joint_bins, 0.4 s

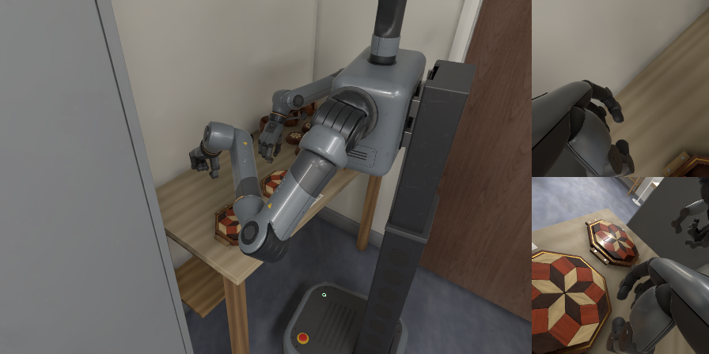R joints 24 66 -51 127 76 -50 -32, 408 -111 93, 0 0 -100, 9 100 0, 13, tips 17 26 108, 26 67 109, 6 44 75, -13 40 67. L joints 12 45 -34 127 25 -72 34, 508 146 156, 0 0 -100, -94 34 0, 13, tips 17 -26 108, 26 -67 109, 6 -44 74, -13 -40 67. Torso joints 752. Base. Camera -134 921 868, 39 -70 -59, -88 -48 -1

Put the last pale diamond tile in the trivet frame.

128 128 128 127 128 128 128 34 128 128 128 128 128 128 128 128 128 128 128 128 128 128 128 128 128 128 128 34 128 128 128 128 128 128 128 128 128 128 128 128 128 134 128 95
